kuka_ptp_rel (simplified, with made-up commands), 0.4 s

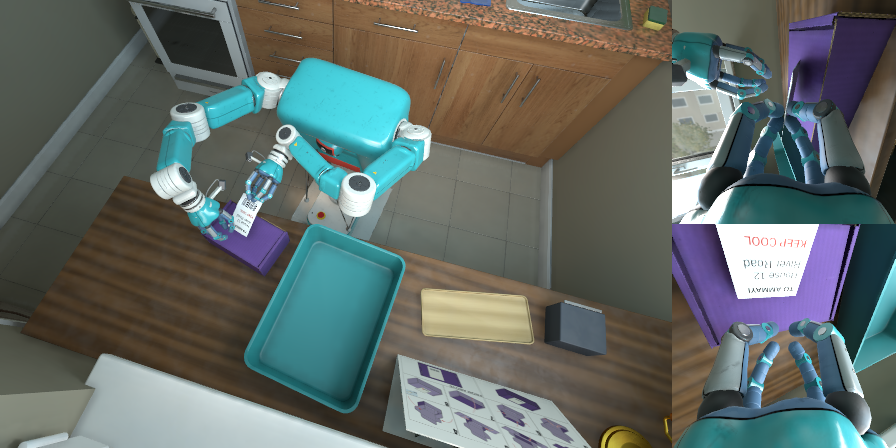R joints 114 44 -65 58 111 -93 5, 615 -114 138, 5 37 -93, 77 57 27, 21, tips 0 -17 123, 17 0 123, 0 17 123, -17 0 123. L joints 119 16 -75 108 31 -108 148, 486 -99 130, 96 -11 -27, -27 -68 -68, 8, tips 0 13 122, 9 0 121, 0 -9 121, -10 0 122. Torso joints 165. Base. Camera 812 324 991, -38 -17 -91, -43 90 1

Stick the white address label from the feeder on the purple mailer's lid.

R: GRIP(21.2)
L: PTP_REL {A1 0.08, A2 -0.22, A3 -0.55, A4 0.02, A5 -1.63, A6 -0.54, A7 1.19}
L: GRIP(4.4)
L: SET_thumb({thumb_x 0.0, thumb_y -1.2, thumb_z -0.6})
L: SET_index({index_x -1.5, index_y 0.0, index_z -0.8})
L: SET_middle({middle_x 0.0, middle_y 1.3, middle_z -0.7})
L: SET_ring({ring_x 0.7, ring_y 1.0, ring_z -0.6})
